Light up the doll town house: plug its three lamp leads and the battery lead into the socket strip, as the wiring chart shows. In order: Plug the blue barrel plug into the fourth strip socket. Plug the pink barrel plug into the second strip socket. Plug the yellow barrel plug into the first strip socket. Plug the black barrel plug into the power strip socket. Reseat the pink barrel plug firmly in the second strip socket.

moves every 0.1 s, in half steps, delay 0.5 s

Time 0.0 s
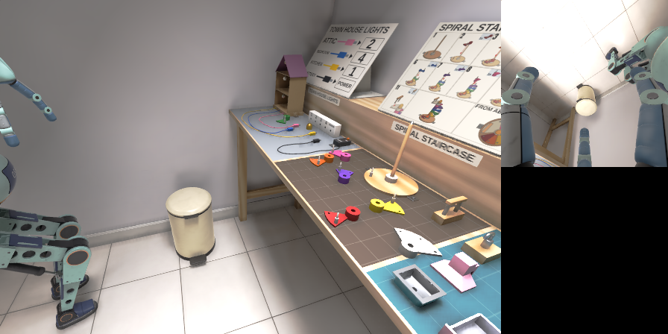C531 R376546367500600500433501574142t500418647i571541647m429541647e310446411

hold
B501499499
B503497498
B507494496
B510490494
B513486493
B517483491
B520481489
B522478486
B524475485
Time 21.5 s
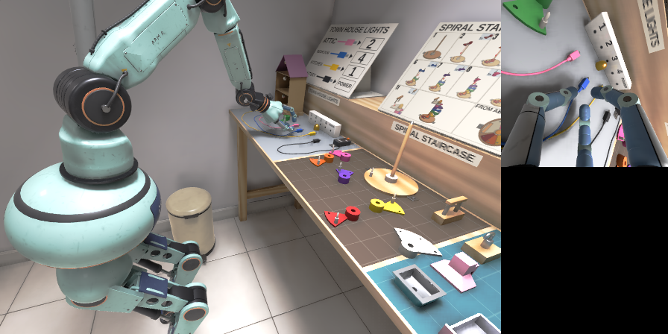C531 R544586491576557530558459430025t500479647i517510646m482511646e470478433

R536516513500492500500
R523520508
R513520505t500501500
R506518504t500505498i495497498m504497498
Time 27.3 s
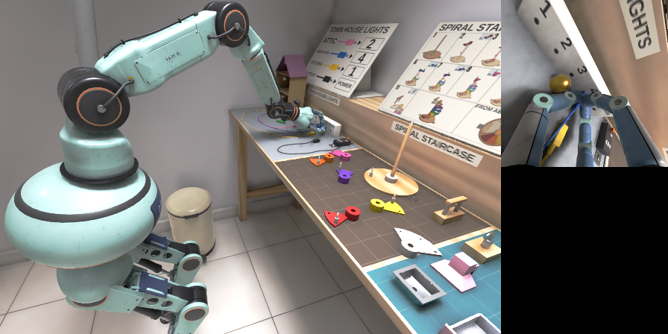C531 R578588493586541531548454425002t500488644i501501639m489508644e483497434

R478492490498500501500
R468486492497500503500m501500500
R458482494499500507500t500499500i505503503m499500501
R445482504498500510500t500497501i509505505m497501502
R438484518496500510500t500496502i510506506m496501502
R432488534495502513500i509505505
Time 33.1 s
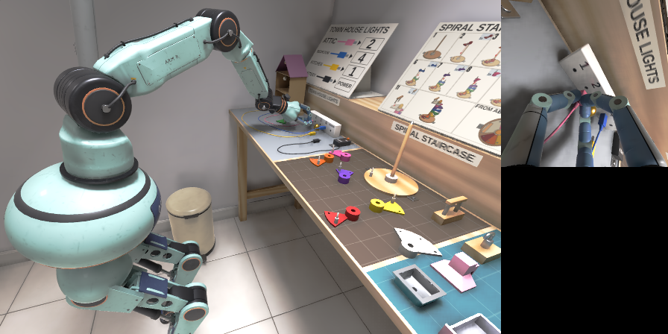C531 R569588511586543528547455424002t500486644i501501639m490507644e477501444

R523502508i490496493m523474475
R512502503i491496494m522475477
R497500499t500521487i485491487m527484479
R495500498
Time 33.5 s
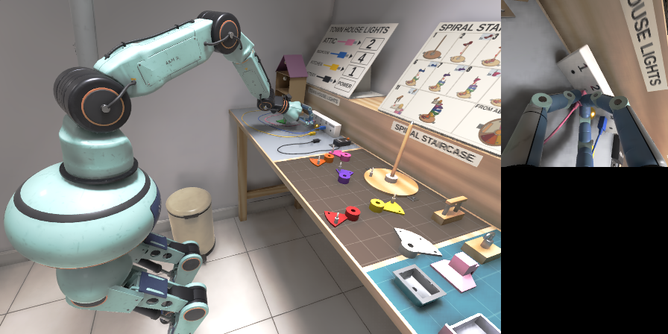C531 R571588512586543528548456424002t500486644i501501639m490506644e478503444

R495500498
Rt500519489i487492488m522484482
Rt500521487i485491486m522482479
hold
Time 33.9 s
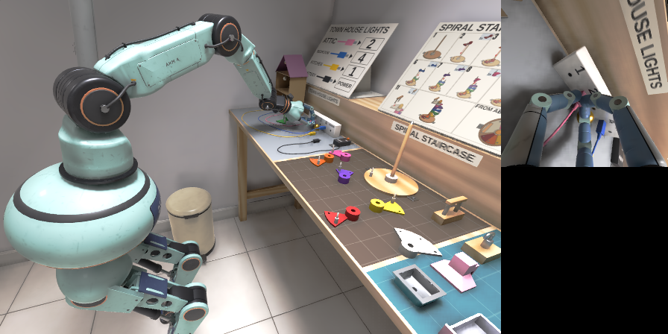C531 R573588512586543528547455424002t500487644i501501638m490506643e478504444

hold
Rt500517490i488493490m520484483
R498500501t500508496i499500499m508491493
Rt500495502i513508507m492500502
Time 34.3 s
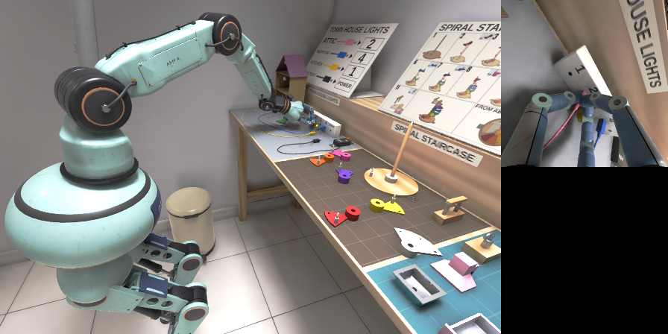C531 R572588512586543528547455424000t500487643i500500638m495510643e478503444

Rt500489505i518511509m486503505
Rt500490504
Rm489502504
Rm494499501
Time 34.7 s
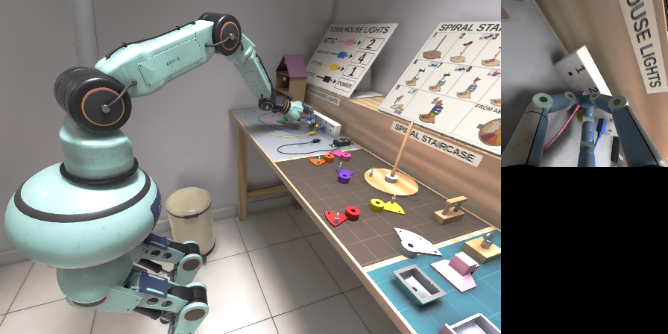C531 R572588512586543528547455424000t500490642i500499638m497509642e478503444

Rm497498500
R498498501i501501500
R496496502
R490496498
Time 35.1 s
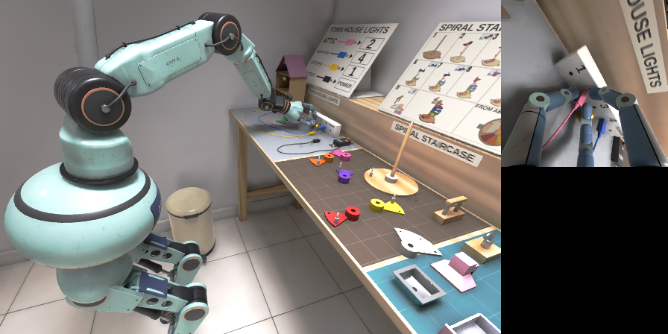C531 R572588512586543528547455424022t500480646i516509646m485512646e478503444

R482494494
R475490491498498501500
R468488486498498505500
R466484476497496508500
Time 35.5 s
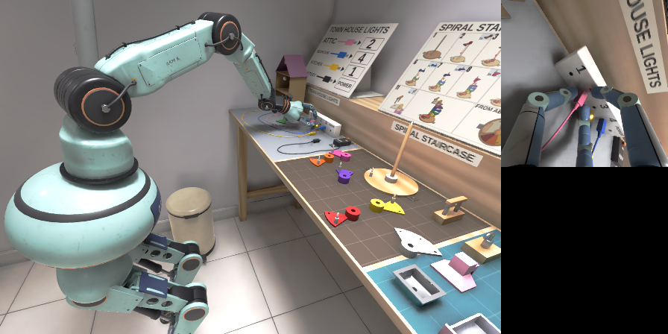C531 R572588512586543528547455424026t500479647i518510647m482510647e478503444

R466484462495494509500
R472484445496494510500
R481488430496494510500
R488496425496492510500
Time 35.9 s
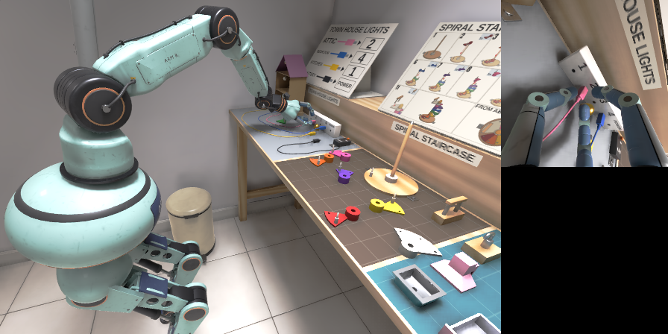C531 R567586511585544529548455425026t500479647i518511647m481510647e476499443

R490504426495492513500
R491514432496496510500
R492520440498498505500
R493518459499498503500
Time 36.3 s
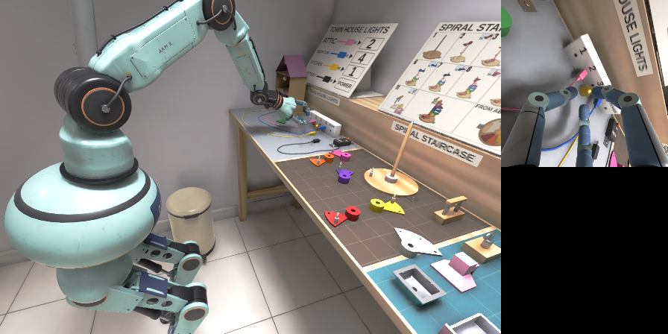C531 R560583501581550531555457428026t500479647i518511647m481510646e474488437

R497510482
hold
hold
R527500502
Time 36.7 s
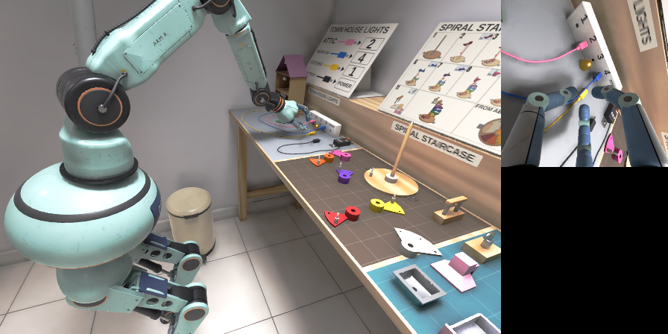C531 R557584486575556533561459432026t500479647i518511647m481510646e475479428

R551500502
R558500504498502501500
R554498505
R539506505
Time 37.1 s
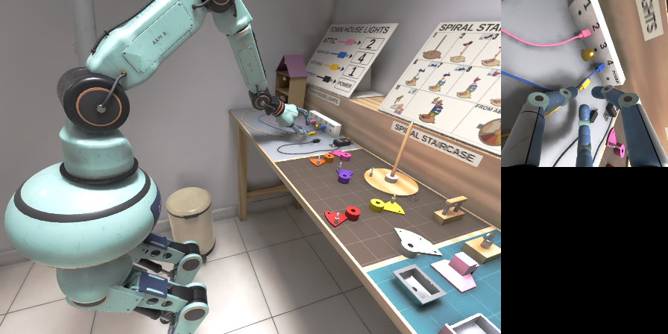C531 R557586482575557534562459433026t500479647i518511647m481510646e476479426

R524514505
R503512507
R486504513
R478504516
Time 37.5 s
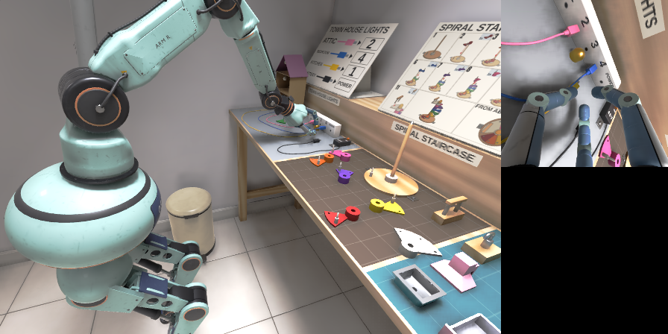C531 R567586483575558533561459432026t500479647i518511647m481510646e479482426

R480510515
R489516509
R494518502i499499500
R498514501t500504499i494496498m506497498
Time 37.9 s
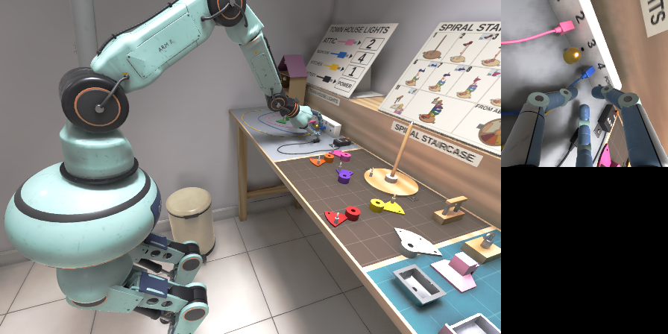C531 R570588484575558533561459432026t500479646i518511647m481510646e482486427

R498510501t500502500i498499500m502499500
Rt500504498i493496497m507497497
Rt500498501i501501501m499501501
Rt500502501i497498501m503499501
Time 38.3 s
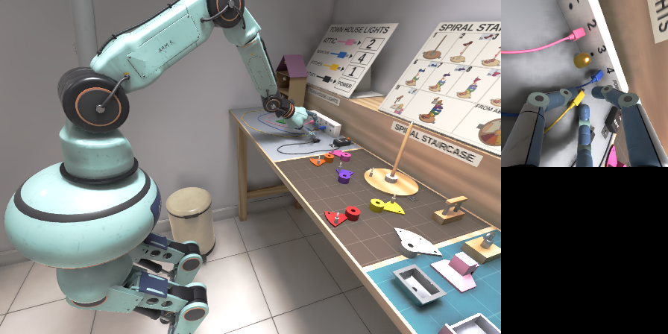C531 R567591486575558533561459432026t500480646i518511647m481510646e480486429

Rt500496502m497501502
Rt500498501i499500500m499500500
Rt500509496i487492492m514492492
Rt500519490i476486482m526485483
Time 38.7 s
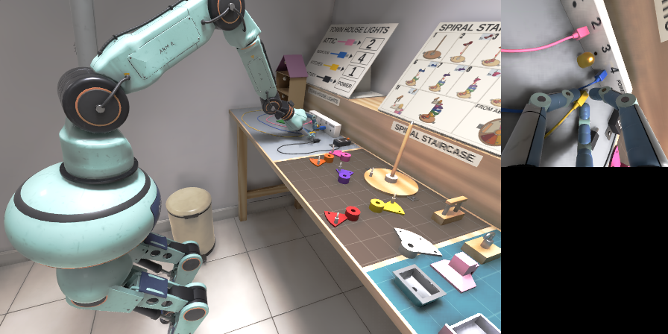C531 R567592487575558533561459432016t500484645i513508645m486508645e481488429

Rt500526484i470483474m532481474
R502500499t500523486i478487481m528481477
R500492500t500522487i480489484m527482478
R500480500t500520487i482490485m526482479
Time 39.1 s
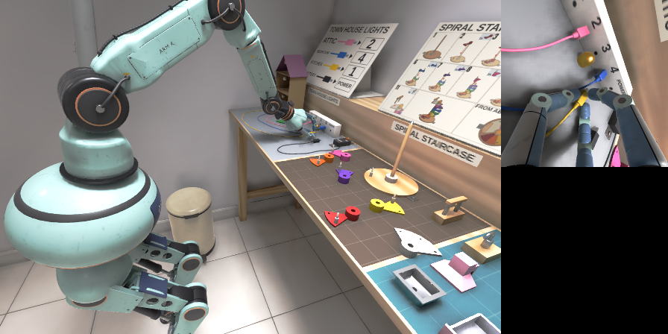C531 R567592487575558533561459432015t500484646i512507646m485509646e481488429

R500462500t500518490i486492489m522484483
R500454500t500511495i496497497m512485490
R500466500i495496497
Rt500496502i510505508m495495502
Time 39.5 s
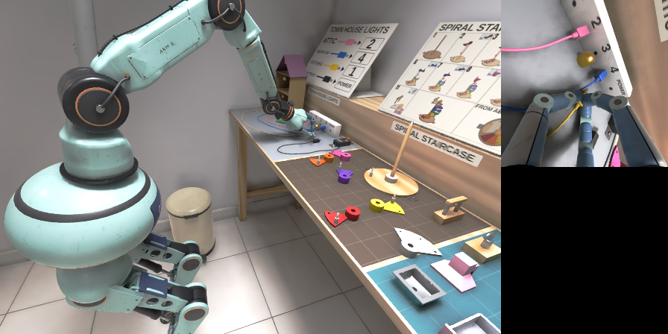C531 R567592487575558533561459432002t500488644i502501640m490508645e481488429

Rt500504498i503501503m504490497
Rt500499500i510505506m497494500
R497500499t500493501i518511507m491502501
R483504492t500492501i520512507m489503501
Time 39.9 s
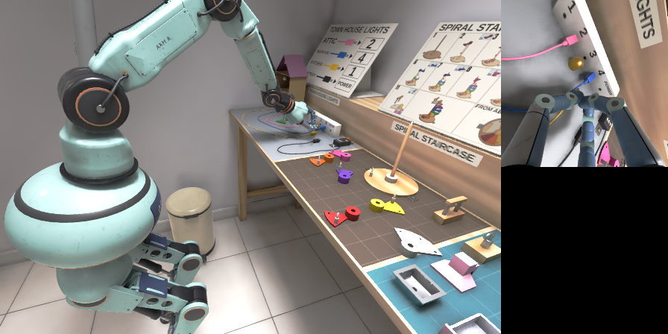C531 R567584486575558533561459432000t500490644i497499638m496510644e479483427

R469510483t500493501i514509504m491502501
R460512478
R464512481
R477508488
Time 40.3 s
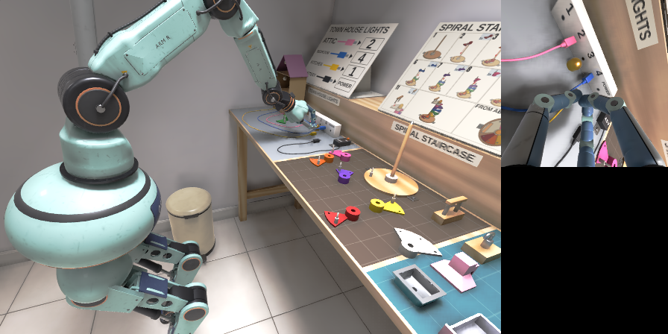C531 R567584486575558533561459432001t500487645i500499640m493509645e478482427

R491504495
hold
hold
R511508495500492500500
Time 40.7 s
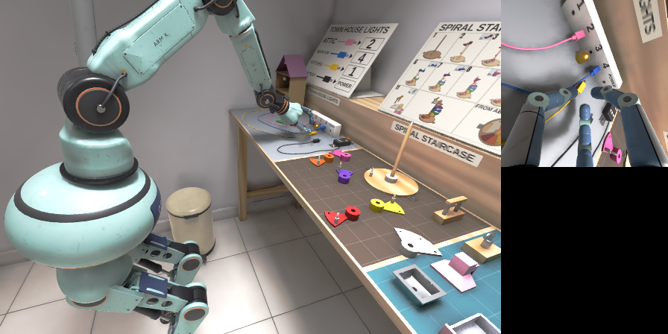C531 R560586483575558533561459432025t500479647i518510646m483511646e477480426

R522516491500484500500
R521522493500484500500
R514520498502490499500
R513514505
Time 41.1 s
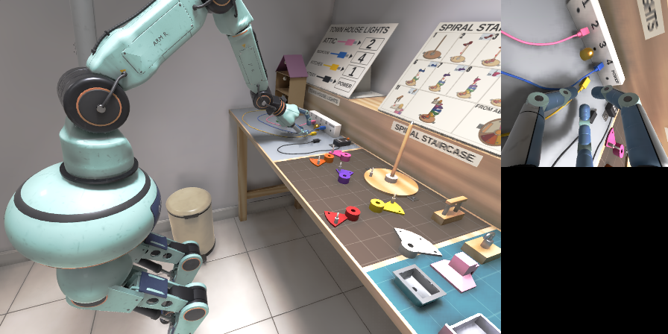C531 R558586482575558533561459432026t500479647i518511647m482510646e476479426

R515508509
R514504512
R512502512
R511500515
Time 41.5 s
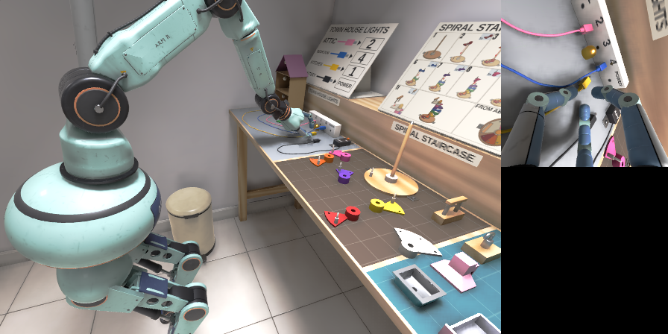C531 R561590481572558539567459438026t500479647i518511647m482510646e480481424

R513500514
R514500513
R514500512
R507502506t500504499i494496498m505497498
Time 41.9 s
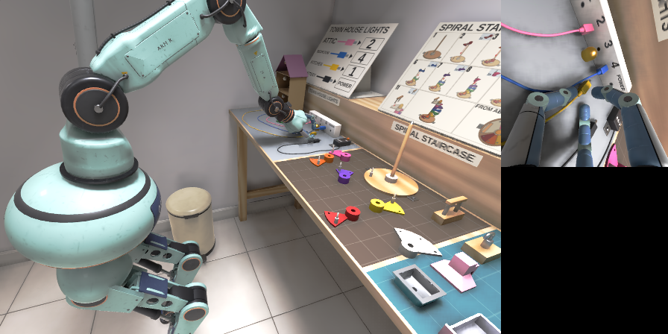C531 R565592483572557540567459439026t500479647i518511647m482510646e482485425

R503504501t500510496i487492494m512493494
R500504500t500515493i481489489m519489489
Rt500520489i476486483m525486483
R500498500t500523486i478487482m526483479
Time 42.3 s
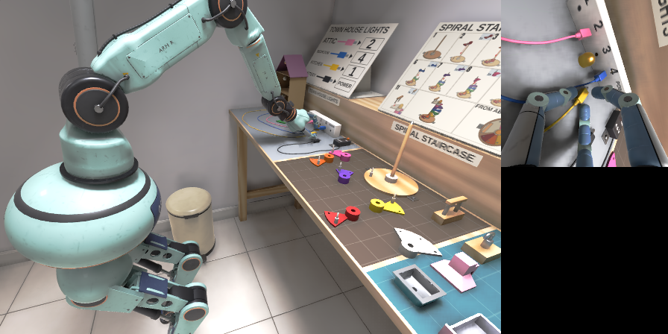C531 R567591486571557540567459439026t500479646i518511647m482510646e482487426

R500490500i482490485
R500480500t500517491i490495494m516484487
R500464500t500514493i493496496m513485489
R500454500t500517490i490494493m516483485
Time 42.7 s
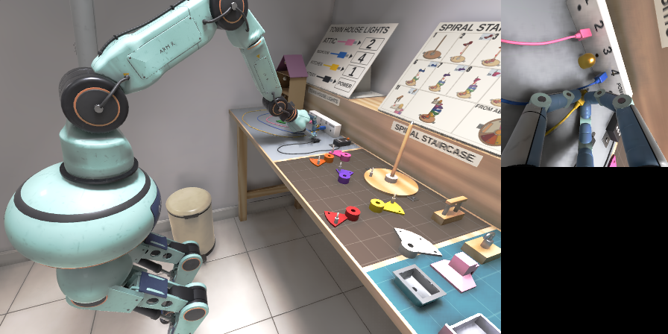C531 R568592486571557540567459439005t500486644i504502640m491508643e483488427

R500466500t500498503i512507509m493497504
Rt500499503
Rt500499501i508505507m496495502
Rt500511494i491495495m513488491
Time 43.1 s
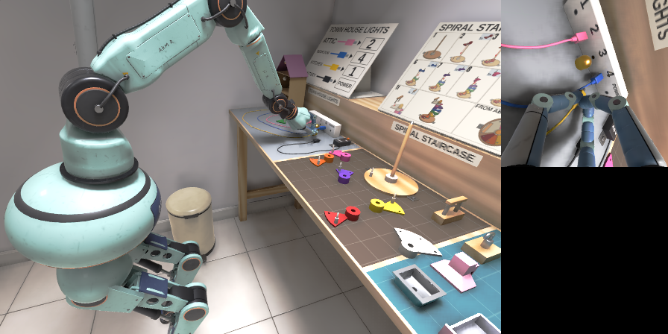C531 R568589486571557540567459439000t500489643i499499637m496510642e482486426

R500500500t500500501i503502502m499500501
Rt500498502
hold
R497502497t500492500i509506501m491505501
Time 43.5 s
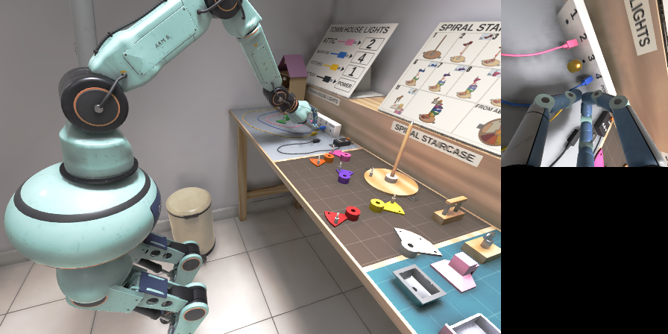C531 R568583486571557540567459439005t500487646i507503644m491507646e480482424

R480506489t500491500i508505500m491505500
R465510480i507504500m493504500
R457510477
R462510477
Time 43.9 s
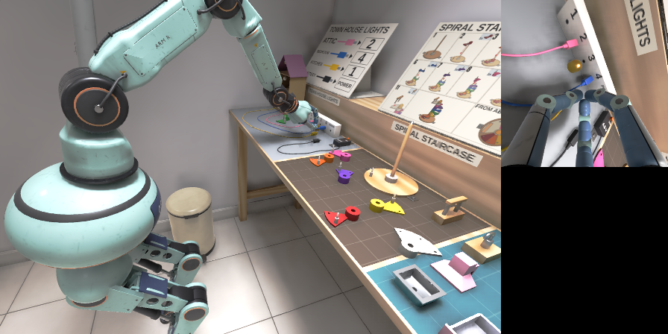C531 R568583486571557540567459439006t500488646i509505646m491505646e480482425

R477506486
hold
hold
R503502503t500501500i499500500
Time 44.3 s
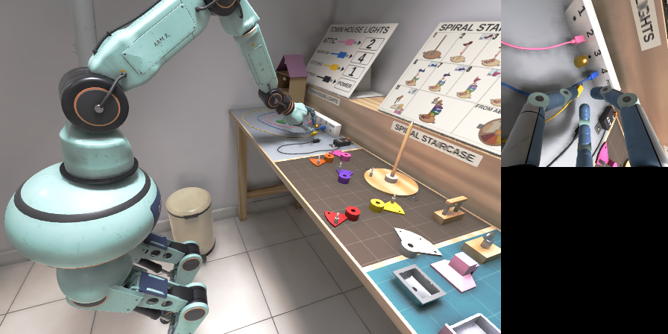C531 R563585483571557540567459439024t500480646i517510646m483510646e479480424

R517508504498494501500t500505500i496498500m504498500
R529516507498490501500
R527522506500492500500t500505500i496498500m504498500
R515524504502494499500t500501499i498499499m502499499
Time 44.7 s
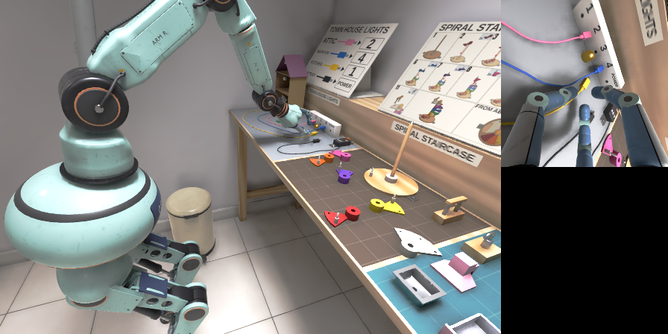C531 R559586481572557540567459439026t500479646i518510646m482511646e478478423

R507524501t500505498i494496497m506496497
R505518502t500502499i498498499m502498499
R503512501t500505498i494496497m506496497
Rt500507497i491495495m509495495
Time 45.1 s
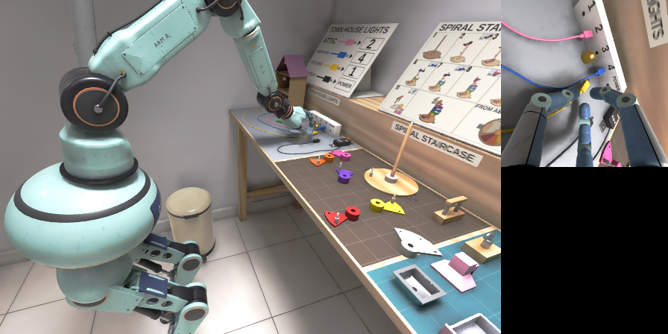C531 R563588482569558543570459442019t500483646i515509647m485509646e480481423

Rm508495496
Rt500502500i497499499m502499499
Rt500501500i498499500m502499500
R497500499t500499501i501501501m499501501
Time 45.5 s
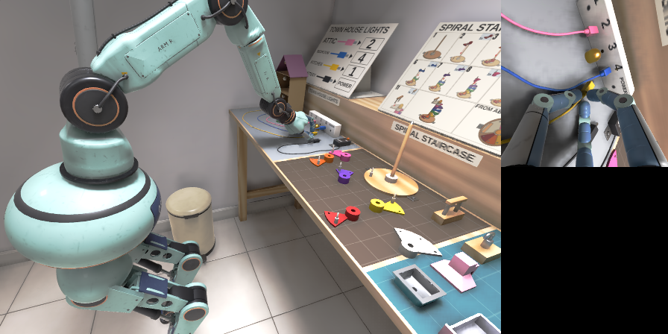C531 R564593483569557545571459443009t500488645i511506645m489506645e483485424

R491498495i500500501m500500501
R483496492t500501500
R480496489t500501500
R477498488t500502499i498499499m502499499
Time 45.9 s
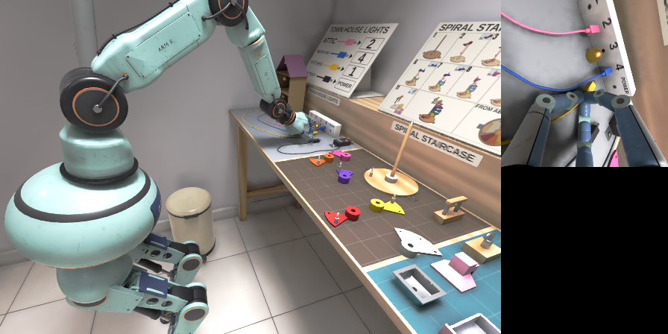C531 R564593483569557545571459443001t500491644i507504643m493504643e483486424

R477498488t500503499i496498498m504498498
R478498490t500501502i500500502m500500502
R477500488m499500503
R477502488t500502501i500500502m500500502
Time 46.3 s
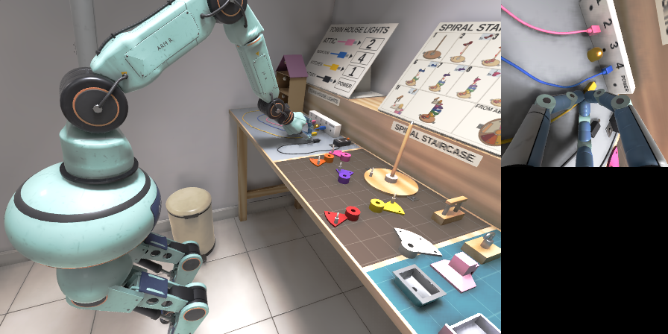C531 R562593482569557545571459443002t500491644i507504644m492504644e482484424

R477502488t500504500i497499501m503498501
R478502490t500495500i505503500m495503500
R486502493t500493500
hold
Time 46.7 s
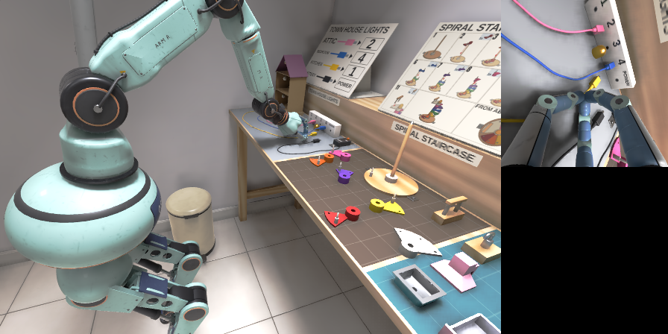C531 R557592479569557545571459443001t500491646i508504645m492504645e481482423

Rt500495500
R500500500t500495501
R500492500
R498482501t500489502i506503501m494503501
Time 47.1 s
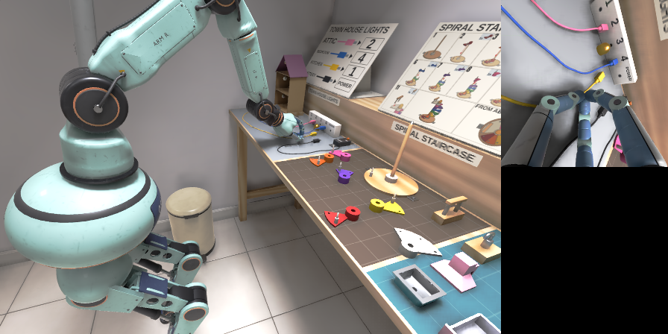C531 R552593477569557545571459443004t500490647i509505646m491505647e480480422

R494478496500496500500t500491501
R490476491500494500500t500496500
R486480487500494500500i502501500m498501500
R483484486500494500500
